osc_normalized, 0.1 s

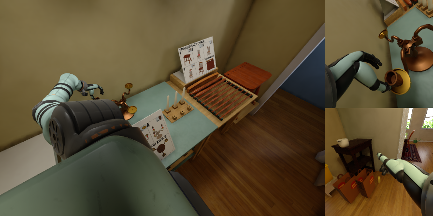R 276 -706 338, 74 6 -66, 8 -100 0, 0, tips 54 81 67, 19 68 88, 4 70 94. L 41 792 202, 1 -1 -100, -88 -47 -1, 51, tips 12 -3 104, 20 -67 105, 6 -67 105. Base. Head 54 50. Camera 33 63 786, 38 52 -77, 81 -59 0

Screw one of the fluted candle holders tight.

[0.000, 0.000, 0.000, 0.000, 0.000, 0.000, 1.00, 0.000, 0.000, 0.000, 0.000, 0.000, 0.000, 0.000, 0.000, 0.000, 0.000, 0.000, 0.000, 0.000, 0.000, 0.000, 0.16, 0.000, -0.012, -0.003, 0.000, 0.000, 0.000, 0.000, 0.000, 0.000, 0.000, 0.000, 0.000, 0.000, 0.000]
